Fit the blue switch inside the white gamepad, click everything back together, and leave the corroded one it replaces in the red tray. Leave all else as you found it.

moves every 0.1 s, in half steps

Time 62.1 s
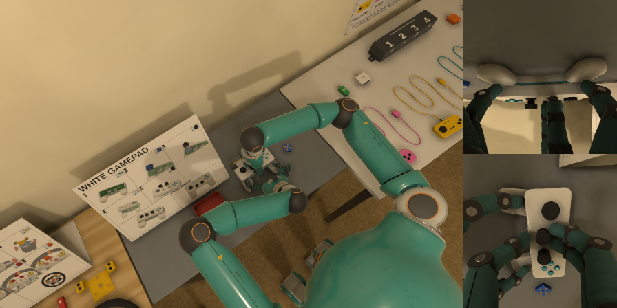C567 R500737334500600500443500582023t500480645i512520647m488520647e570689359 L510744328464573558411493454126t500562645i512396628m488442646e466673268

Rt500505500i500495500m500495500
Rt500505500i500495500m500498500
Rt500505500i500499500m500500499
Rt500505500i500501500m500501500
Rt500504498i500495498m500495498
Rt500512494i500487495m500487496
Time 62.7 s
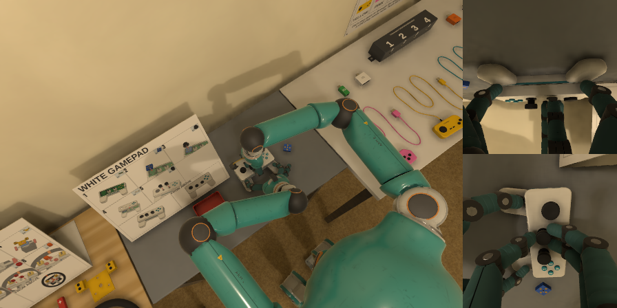C567 R501737334500600500443500582013t500487646i512517647m488518647e570689359 L510744328464573558411493454126t500562645i512396628m488442646e466673268

Rt500519490i500480492m500481493
R498496501i500482493
R500488500t500514493i500487495m500488495
R500478500t500515492i500487494m500487495
R500472500t500514493i500488495m500488495
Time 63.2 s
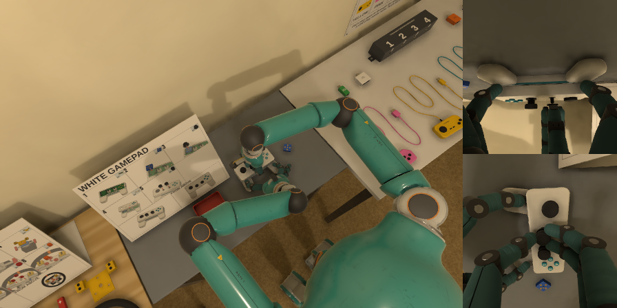C567 R501734334500600500443500582009t500488645i512514646m488515646e570688359 L510744328464573558412493454126t500562645i512396628m488442646e466673268

R498478501
hold
hold
R499502503
hold
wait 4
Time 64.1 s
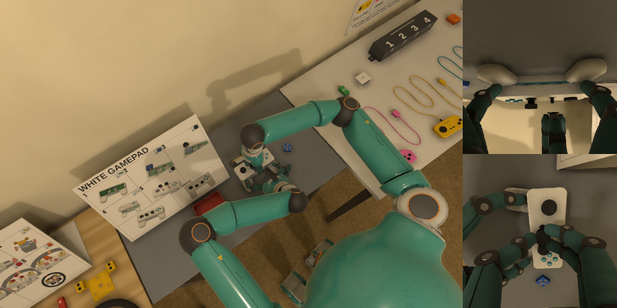C567 R501732334500600500443500582009t500488645i512514646m488514646e570687359 L510744328464573558412493454126t500562645i512396628m488442646e466673268

R494502517
R487502538
R479502563
R471504582500502500500
R468520588
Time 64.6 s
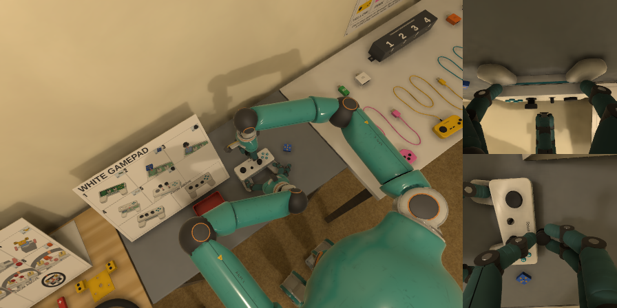C567 R496732349500600499444500583009t500488645i512514646m488514646e569687359 L510744328464573558412493454126t500562645i512396628m488442646e466673268

R472540579t500517492i500486495m500486495
R482556548t500519491i500484494m500485494
R492558518t500521489i500483493m500483493
R498546504t500518491i500484494m500485494
R500528500t500514493i500488495m500488495
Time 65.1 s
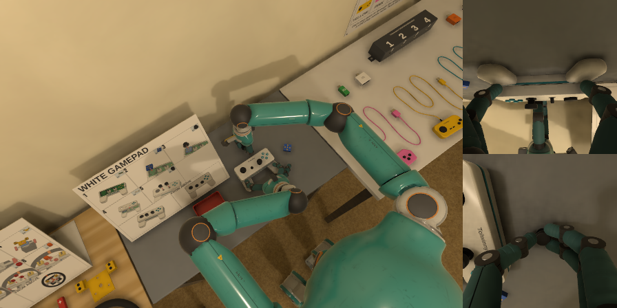C567 R493745357500600499444500583009t500488645i512514646m488514646e567692358 L510744328464573558412493454126t500562645i512396628m488442646e466673268

R500514500
hold
Rt500516493i500487495
Rt500518491i500486494m500486495
Rt500514494i500489496m500489496
Rt500505498i500496499m500496499
Rt500499500i500501500m500501500
Rt500498500i500502500m500502500
Rt500497500i500503500m500503500
Rt500496500i500504500m500504500
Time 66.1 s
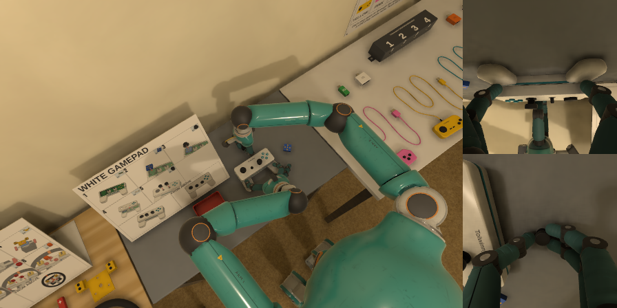C567 R493746357500600500444500583013t500485645i512515647m488516646e567693358 L510744328464573558412493454126t500562645i512396628m488442646e466673268

R498502501t500492500i500507500m500507500
Rm500505500
Ri500503500m500502500
hold
R498498501
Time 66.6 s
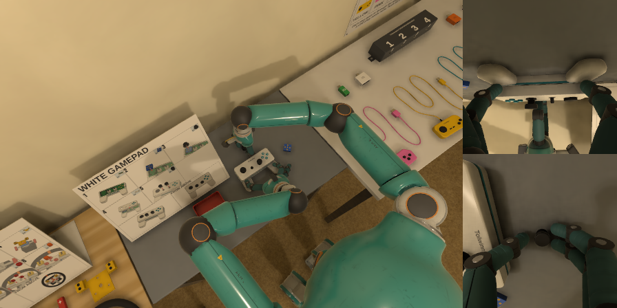C567 R493746357500600500444500583028t500477645i512522647m488522646e567693358 L510744328464573558412493454126t500562645i512396628m488442646e466673268

R498484501
R500464500
R506438494e500460504
R516424484
R538442457
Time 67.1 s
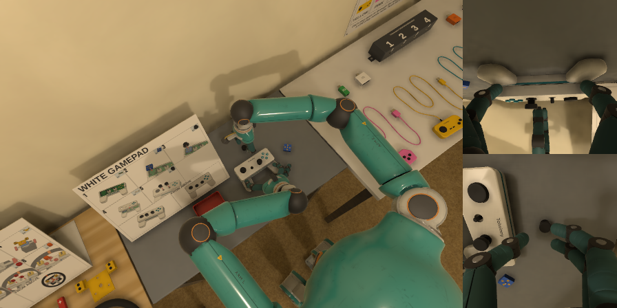C567 R494736356500600500444500583028t500477645i512522647m488522646e568686359 L510744328464573558411493454126t500562645i512396628m488442646e466673268

R556474433
R560506428
R552524438
R532538463
R511540487
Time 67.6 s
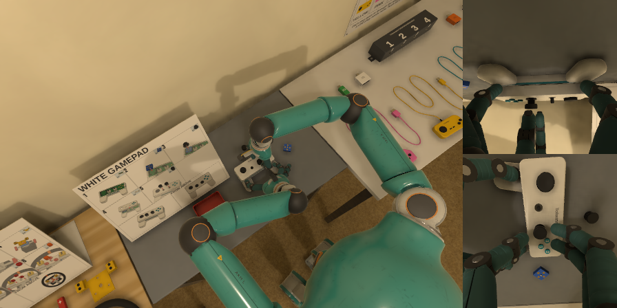C567 R507734339499600500444499583028t500477645i512522647m488522646e577689363 L510744328464573558412493454126t500562645i512396628m488442646e466673268

R500528500
hold
hold
hold
Rt500504500i500495500m500496500
hold
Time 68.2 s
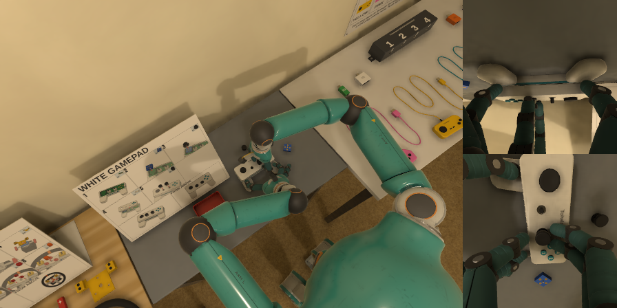C567 R508737339500600500444500583026t500478645i512521647m488521646e578691363 L510744328464573558412493454126t500562645i512396628m488442646e466673268

Rt500504500i500495500m500496500
Rt500504500i500495500m500496500
Rt500504500i500495500m500496500
Rt500504500i500499499m500496500
Rt500504500i500500499m500495500
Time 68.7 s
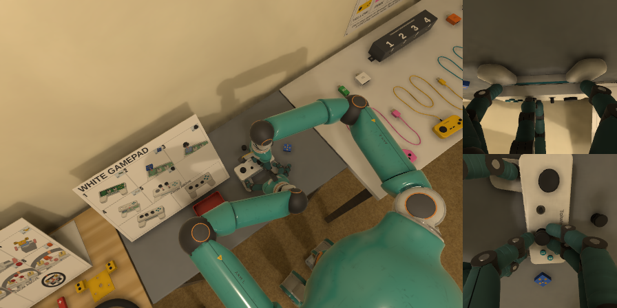C567 R507737339500600500444500583015t500484645i512516647m488516647e578691363 L510744328464573558411493454126t500562645i512396628m488442646e466673268

Rt500504501m500500499
Rt500503499i500496499m500497499
Rt500511495i500489497m500489496
Rt500514493i500485495m500485495
Ri500487495
R498496501t500514493i500487495m500486495
R498488501m500487495
R500478500t500515493i500486495m500486495
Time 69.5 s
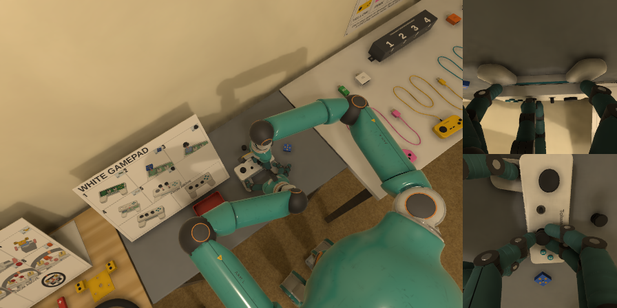C567 R507737339500600500444500583010t500487645i512514646m488514646e577690363 L510744328464573558411493454126t500562645i512396628m488442646e466673268

R500472500t500514494i500488496m500487495
R499478503
R499490503t500514493i500488495
hold
R498502501
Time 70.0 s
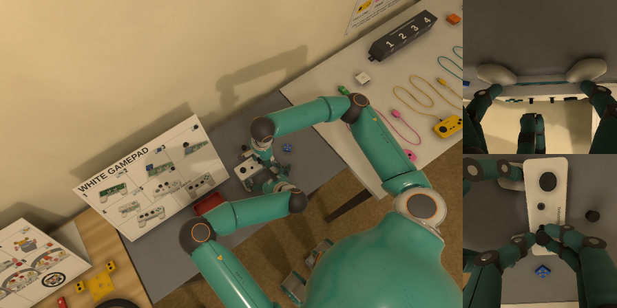C567 R508732339500600500444500583010t500487645i512514646m488514646e577688362 L510744328464573558412493454126t500562645i512396628m488442646e466673268

hold
R493502508
R484502523
R465500543e482490492
R449500564
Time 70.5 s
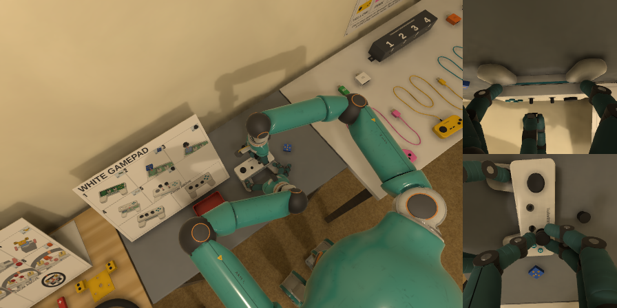C567 R504732344500600500444500583010t500487645i512514646m488514646e575687362 L510744328464573558412493454126t500562645i512396628m488442646e466673268

R438500580
R433502588t500516493i500487495m500486494
R434510585t500518491i500486494m500485493
R439524577t500520490i500484493m500483492
R454542559502498499500t500521489i500483493m500482492
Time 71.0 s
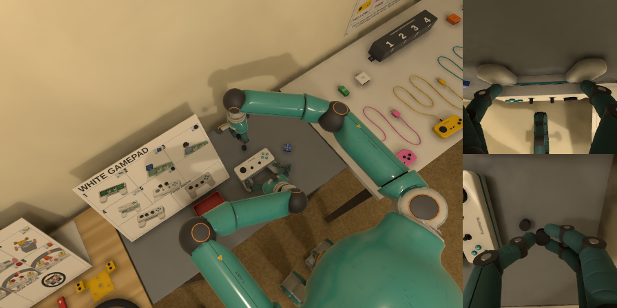C567 R487734365500600499444501583009t500487645i512514646m488513646e560686353 L510744328464573558412493454126t500562645i512396628m488442646e466673268

R475558533m500483493
R493558511
R498544504t500519491i500485494m500484494
R498524501501500502500t500514494i500488496m500488496
R498510501m500488495
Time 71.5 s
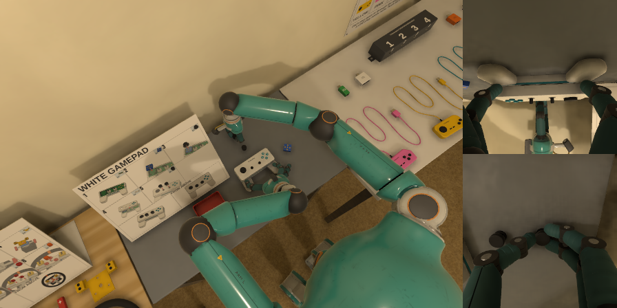C567 R484746370501600499444501583009t500487644i512514646m488514647e556691350 L510744328464573558411493454126t500562645i512396628m488442646e466673268

hold
hold
hold
Rt500508497i500493498m500493498
Rt500501500i500499500m500499500
Rt500499500i500501500m500501500
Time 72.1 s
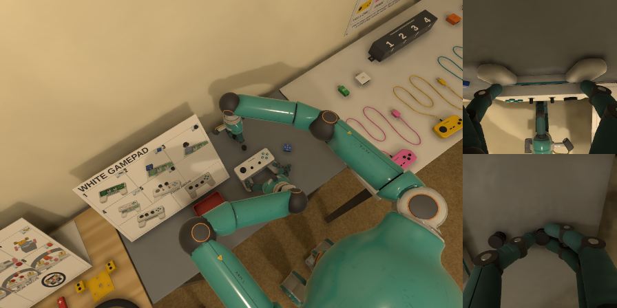C567 R484746370500600500444500583011t500486645i512514647m488514647e556691350 L510744328464573558412493454126t500562645i512396628m488442646e466673268

Rt500498500i500503500m500503500
Rt500497499i500504499m500504499
Rt500493500i500507500m500507500
Rt500484500i500515500m500515500
Rt500478500i500521500m500521500
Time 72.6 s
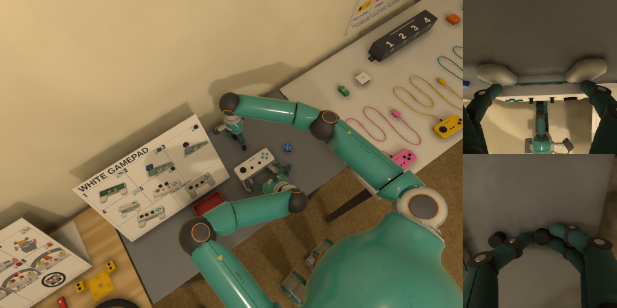C567 R484746370500600500444500583028t500477645i512522647m488522647e556691350 L510744328464573558412493454126t500562645i512396628m488442646e466673268

Rt500480500i500520500m500520500
R499500503t500487500
R501484502
R502464499
R510440489e516462512
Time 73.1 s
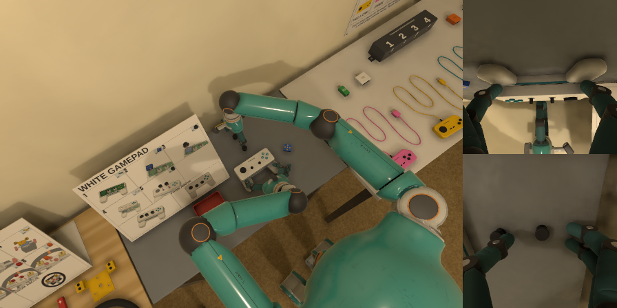C567 R484742369500600500444500583067t500457645i512542647m488542647e556689351 L510744328464573558412493454126t500562645i512396628m488442646e466673268

R523430475e531464521
R541446451e551482533
R555476428e562500538
R558498413e556508532
R550508404e540512521
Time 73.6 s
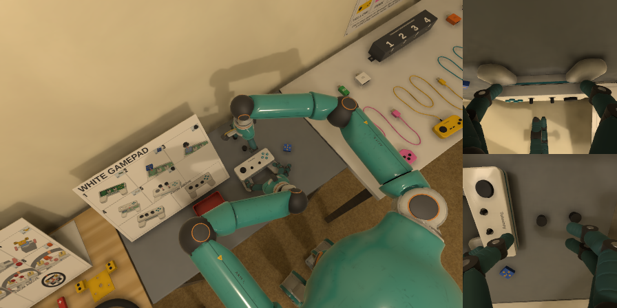C567 R496731354500600501444499583068t500457645i512542647m488542647e569685359 L510744328464573558412493454126t500562645i512396628m488442646e466673268

R536526412
R527544431
R516552460
R504546486
R499530498
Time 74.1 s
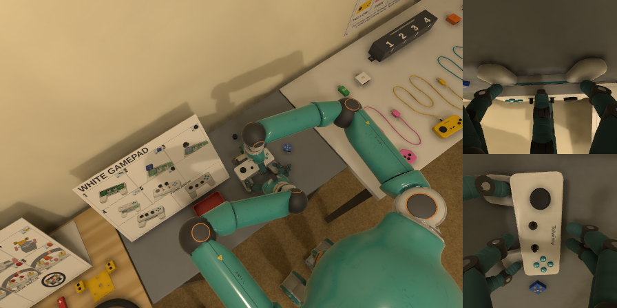C567 R502740339500600500444500583068t500457645i512542647m488542647e573692360 L510744328464573558412493454126t500562645i512396628m488442646e466673268

hold
hold
hold
Rt500505500i500495500m500495500
hold
Rt500505500i500495500m500495500
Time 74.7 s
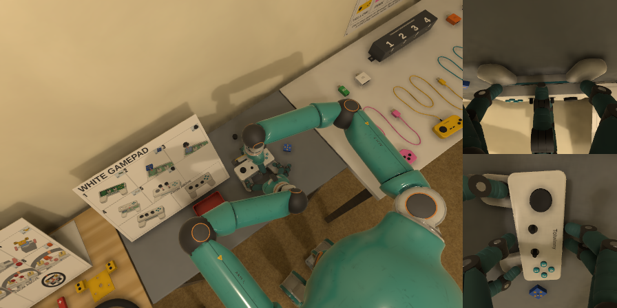C567 R502742339500600500444500583062t500460645i512539647m488539647e573692360 L510744328464573558412493454126t500562645i512396628m488442646e466673268

Rt500505500i500495500m500495500
Rt500505500i500495500m500495500
Rt500505500i500495500m500495500
R498502501t500508499i500494499m500494499
Rt500519495i500486497m500486497
Rt500528491i500478495m500478495
Ri500479495m500479495
R498498501t500528491i500477494m500477494
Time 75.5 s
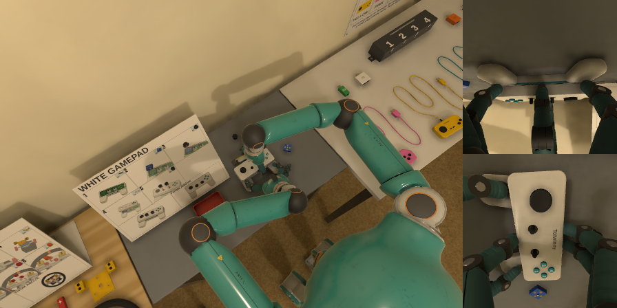C567 R502742339500600500444500583052t500466645i512535647m488535646e573692360 L510744328464573558412493454126t500562645i512396628m488442646e466673268

R498490501
R498480501
R498468501
R499470503
R499470503
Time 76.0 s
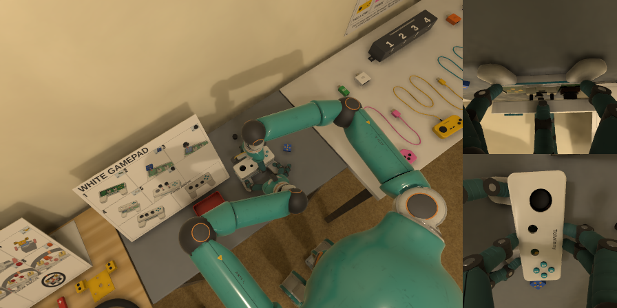C567 R502735339500600500444500583052t500466645i512534647m488534646e572690360 L510744328464573558412493454126t500562645i512396628m488442646e466673268

R501478502
R501490502
hold
hold
R504502519 L500510496
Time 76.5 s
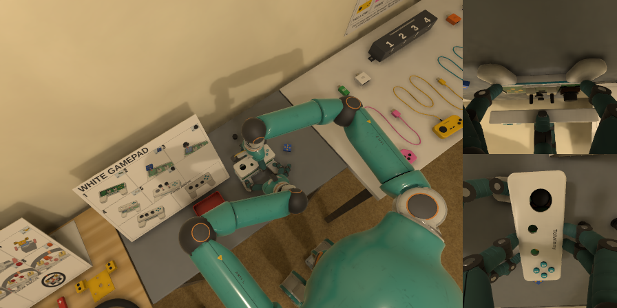C567 R502733339500600500444500583052t500466645i512534647m488534646e572688360 L510743328464573558412493454126t500562645i512396628m488442646e466673268

R513502539 L500496496
R527500566 L499474491496498498500
R535500584e551490519 L495454484498496497500
R540500597 L483450466501486490500
R541502601 L471460454503478485500
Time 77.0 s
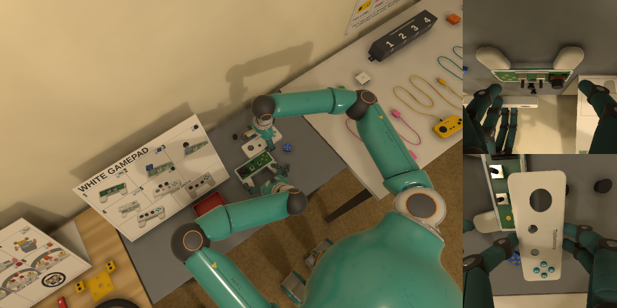C567 R511733360500600499444501583052t500466645i512534647m488534646e583687364 L508735323465576555415498448125t500560645i512396628m488441647e463668264

R539512598 L471470459501480486500
R534528587 L478482471499486491500
R521546552503500501500 L489492485500492496500
R508558518
R501548502
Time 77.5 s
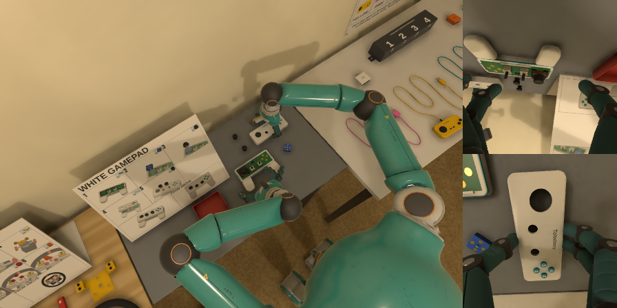C567 R517744375500600500444500583052t500466645i512534647m488534646e591691366 L504731317464578552420503440125t500560645i512396628m488441647e458666257

R500528500 L500500500
R499514498
hold
hold
hold
Rt500514497i500488498m500488498 L495500499501496497500t500498500i500538518m500508500
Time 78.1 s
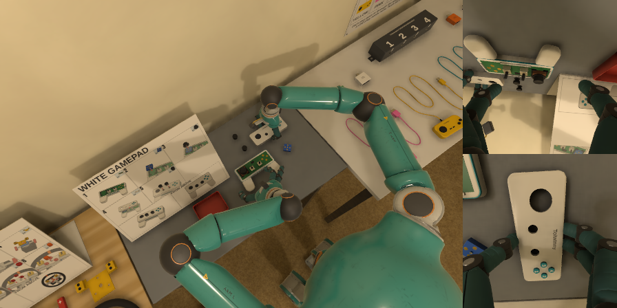C567 R517746375500600500444500583052t500466645i512535647m488535646e591693366 L504731317464578552420503440124t500560645i512397629m488441647e458665257

Rt500499500i500499500m500499500 L485502495500490493500t500494500i500542518m500512500
Rt500499500i500501500m500501500 L476502491502482487500i500535513m500512500
Rt500498500i500503500m500503500 L465502488503476485500i500519503m500512496
Rt500497500i500504500m500504500 L460502486502474483500t500498500i500515501m500512491
L457502486502472480500t500498500i500513500m500513485
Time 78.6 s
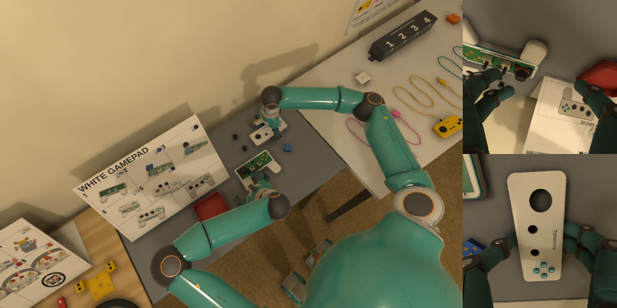C567 R517746375500600500444500583059t500462645i512538647m488538647e591693366 L495732314465582546434514426084t500554645i512445646m488462641e453667251

L456500484502472480500t500496500i500512500m500512488
R501498502 L456502484502470480500t500493500i500512496m500511493
R501484502t500499500 L457502486502470480500t500490498i500513492m500503498
R500466500 L457502486503472482500t500489493i500514485m500504499
R496442493e497468499 L458502483503472482500t500490490i500512488
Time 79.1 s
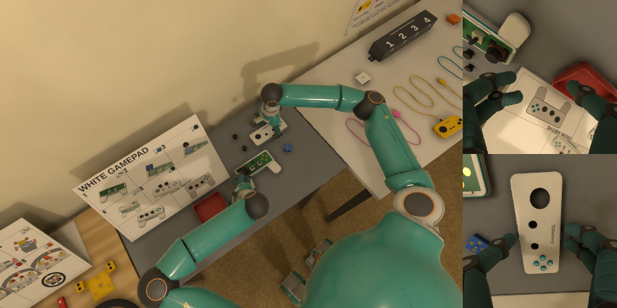C567 R517743375500600500444500583062t500460645i512539647m488539647e591691366 L485732311469586539458525413058t500543643i512464638m488472631e446670239

R491430484502500503500e497462499 L458502483502470480500t500488486i500510492
R484444468510500513500 L456500484502470480500t500489490i500503498
R475468450516500523500 L456502484502470480500t500491494i500504499
R469484439520500526500 L456502484502472480500t500496501m500502500
R465490432517500525500 L456500484503472482500t500498503i500508497m500507497
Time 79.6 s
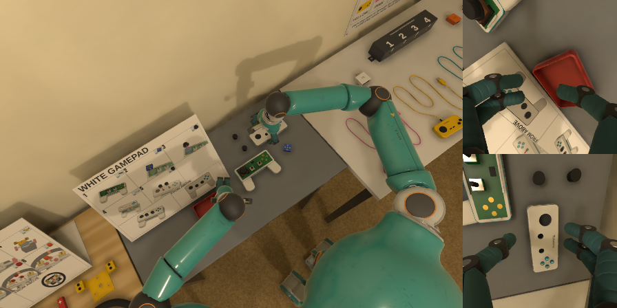C567 R510730363484598513445480581062t500460645i512539647m488539647e592686366 L472733306477591533492532406037t500528631i512474630m488475631e442672227

R457494423508500518500 L459502485503472482500t500502500i500501500m500499500
R452498417500500507500 L462502487502476483500t500498498m500498500e493500465
R448504415493498495500 L472502491502482487500e497496474
R449506416489498485500 L482502492502488492500t500498499m500499501
R454510425488500479500 L491500496500494496500
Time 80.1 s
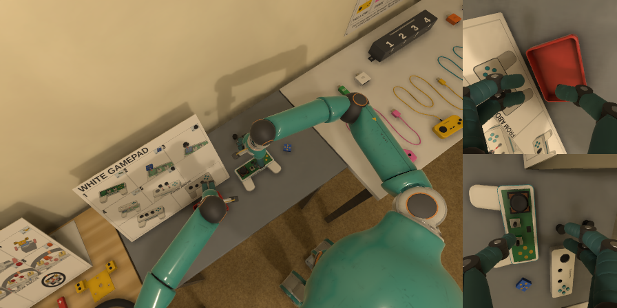C567 R497730341485598510445483582062t500460645i512539647m488539646e577687362 L464733303482593531513533407035t500527629i512475630m488475630e440672219

R460512435488502475500
R472516456491500480500
R486520476497500490500
R495514491498500497500
hold
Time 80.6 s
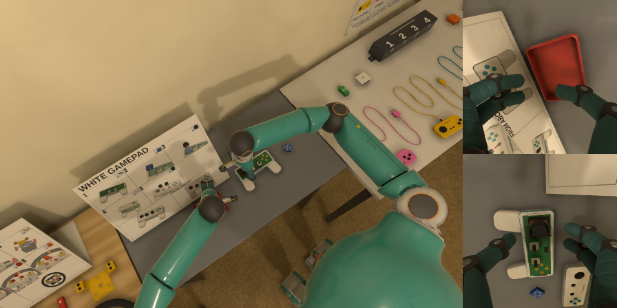C567 R492734332497600504444495583062t500460645i512539647m488539647e563688355 L464733303482594530513533406035t500527629i512475630m488475631e440672219

R500500500
hold
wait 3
R500498500
hold
hold
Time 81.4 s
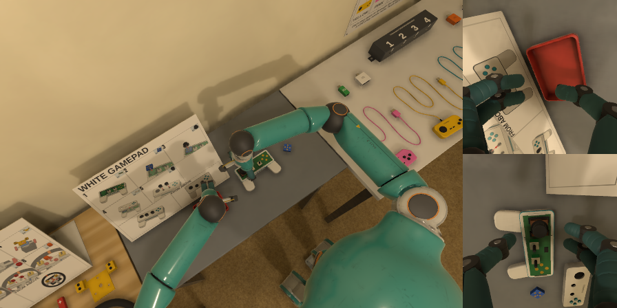C567 R492734332497600504444495583062t500460645i512539647m488539647e563688355 L464733303482594531513533406035t500527629i512475630m488475631e440672219

hold
R502506499t500508500i500492500m500492500
R502512499t500512500i500488500m500488500
R503518501t500512500i500488500m500488500
R503522501
R502520499t500507499i500494499m500495499
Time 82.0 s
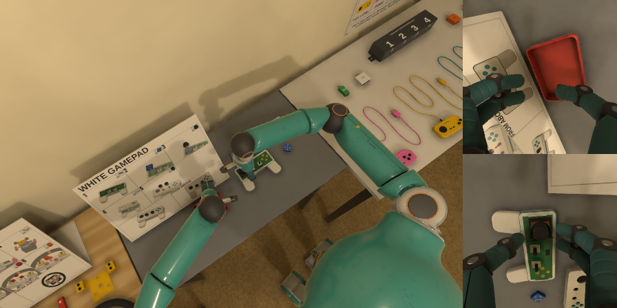C567 R492737332497600504444495583038t500472645i512528647m488528647e563690356 L464733303482594531513533406035t500527629i512475630m488475631e440672219

R500514500t500502500i500497500m500497500
R500508500t500505499i500495499m500495499
Rt500514496i500488497m500488497e501494502
Rt500502500i500498500m500499500
Rt500508498i500493499m500493499
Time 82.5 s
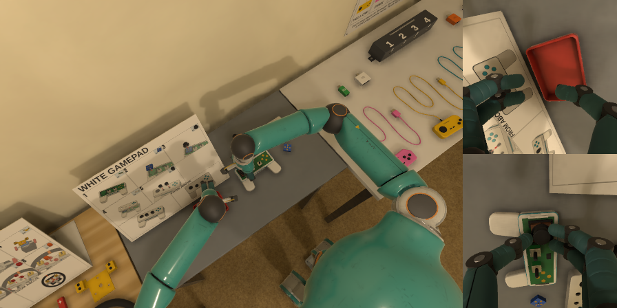C567 R492740332497600504444495583018t500483643i512518645m488519645e564691356 L464733303482594530513533406035t500527629i512475630m488475631e440672219

Rt500493503i500504502m500504502 L500500500
hold
Rt500501502i500498501m500498501
Rt500504500
Rt500505500i500495500
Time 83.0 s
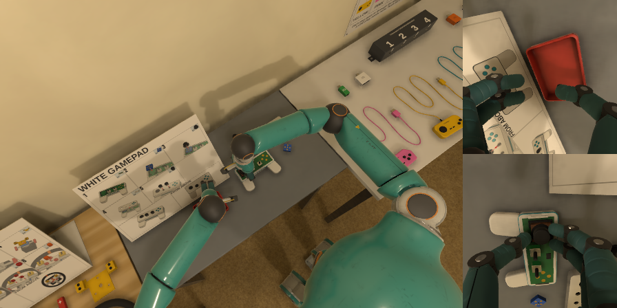C567 R492739332497600504444495583020t500481645i512518647m488518646e564691356 L464733303482594531513533406035t500527629i512475630m488475631e440672219

Rt500505500i500495500m500495500
Rt500505500i500495500m500496500
Rt500499500i500499500m500495500
Rt500503499i500498499m500499499
Rt500506497i500495498m500497498
Rt500509497i500494498m500496498
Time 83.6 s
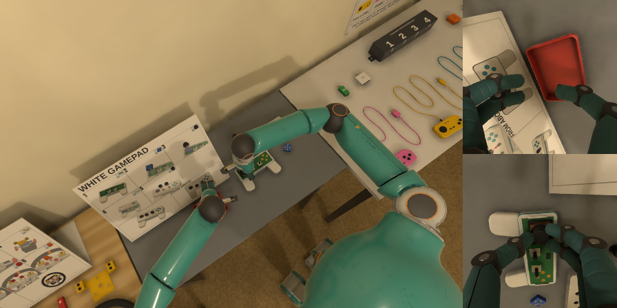C567 R492739332497600504444495583014t500484646i512515647m488515646e564691356 L464733303482594531513533406035t500527629i512475630m488475631e440672219

Rt500507498i500496499m500496499
R500492500t500506498i500495498 L506500503500498500500
R500476500 L516498507498496497500
R505462509504500502500m500495498 L532496516494492494500
R517454525507500508500 L548494523491486492500
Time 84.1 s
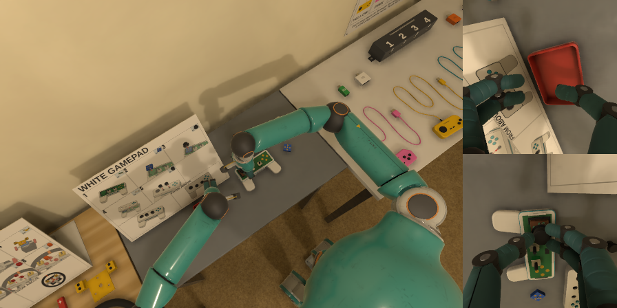C567 R492736332497600504444495583013t500485645i512515647m488515647e564688356 L467733304483594529516532406035t500527629i512475630m488475631e441672223

R532458546510500517500t500507497 L562494531489482490500
R546470568514500524500 L571494538486480487500
R555482579518500527500i500494498 L571498542485478486500e533490585
R557488582519500528500 L564500546485478486500e539492584
R558488584515500521500m500494498 L552504558486478487500e540508581
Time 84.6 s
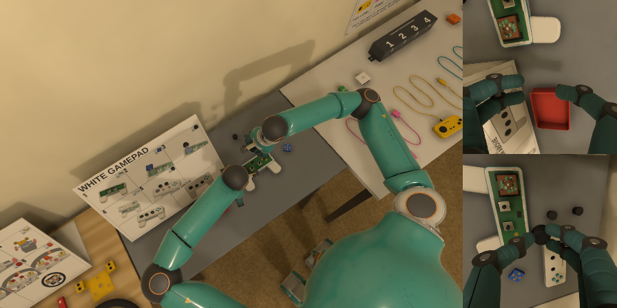C567 R504727351475595519448470580013t500485645i512515647m488515646e588686366 L486732315490599513537516409035t500527629i512474630m488475631e449671245

R556490583509500508500 L538508568487480486500e545518581
R552492585509500499500 L523512575487480486500e547516572
R552496585509502495500t500507497 L511514570489482490500
R553496583507502496500t500508497i500493498e560486500 L505514553493488492500
R553498583507502496500 L503520529
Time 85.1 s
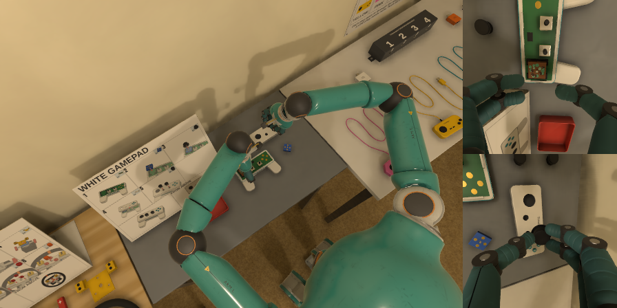C567 R519725374473593527449463577013t500485645i512515647m488515646e608683367 L492735332499600500553501415035t500527629i512474630m488475631e461675263

R555502586506502494500 L500520512500498500500
R554506584506502494500
R552506581507502496500
R550508577507502496500
R542506564507502496500 L500500500
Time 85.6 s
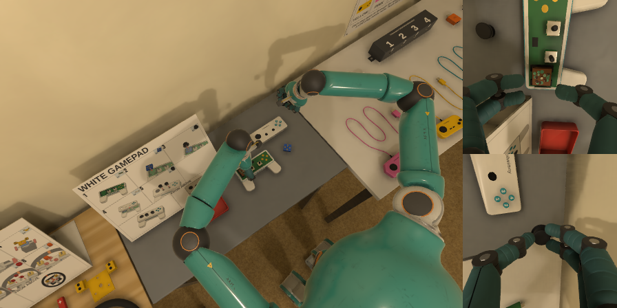C567 R534727397478592532448461576013t500485645i512515647m488515646e620682366 L492737333499600500554501416035t500527629i512474630m488475631e462677264

R529504546
R515502526
R506500510502500499500
hold
R500500500
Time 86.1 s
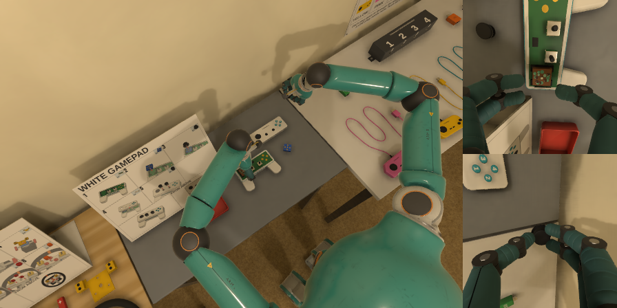C567 R538727403479592534448460575013t500485645i512515647m488515646e623682366 L492737333499600500554501416035t500527629i512474630m488475631e462677264

hold
L500508500
L500520500499498498500
L500530500
L498534501
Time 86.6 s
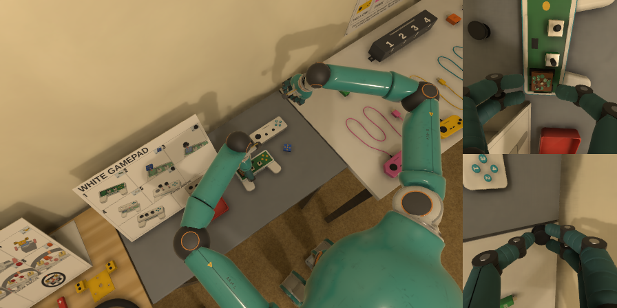C567 R538727403479592534448460575013t500485645i512515647m488515646e623682366 L492742333500600500555500416035t500527629i512474630m488475631e462679265

L498526501
L500512500
hold
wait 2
Lt500495500i500505500m500505500
hold
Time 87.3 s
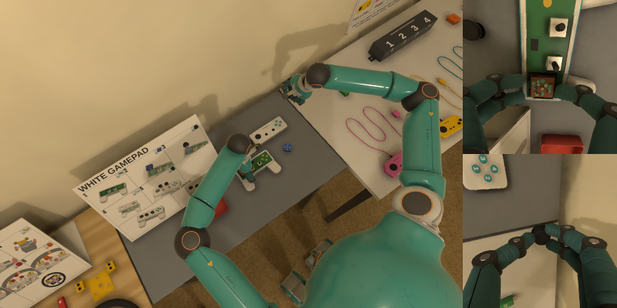C567 R538727403479592534448460575013t500485645i512515647m488515646e623682366 L492744333500600500555500416033t500526629i512475630m488476631e462681265

Li500505500m500505500
Lt500497500i500505500m500505500
Lt500503500i500505500m500505500
Li500505500m500505500
Li500505500m500505500
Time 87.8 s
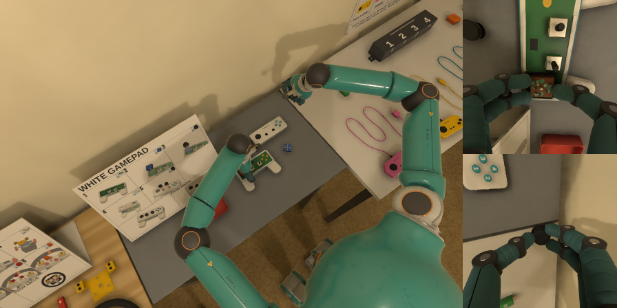C567 R538727403479592534448460575013t500485645i512515647m488515646e623682366 L492744333500600500555500416024t500524630i512483630m488483631e462681265

Li500505500m500500499
Li500505500m500499500
Lt500497500i500500499m500501500
Lt500494499i500501499m500503499
Lt500493498i500502498m500505498
